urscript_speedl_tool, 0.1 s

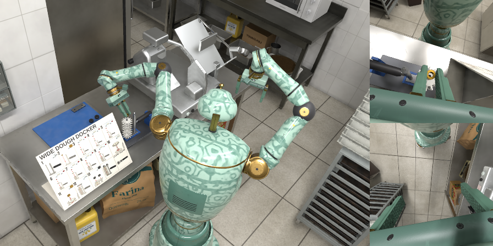R 417 1039 1256, 0 100 0, -91 0 41, 110. L -169 1294 1328, 53 75 -40, -60 0 -80, 16. Base. Camera 1498, 8 71 70, 99 -11 0

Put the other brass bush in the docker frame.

speedl(in_tool([0.000, 0.000, 0.000, 0.00, 0.00, 0.00]), a=5) # right
rq_move(0) # right
speedl(in_tool([-0.034, -0.007, 0.034, 0.00, 0.00, 0.00]), a=5) # left
rq_move(224) # left
set_base([0.000, 0.000, 0.00])
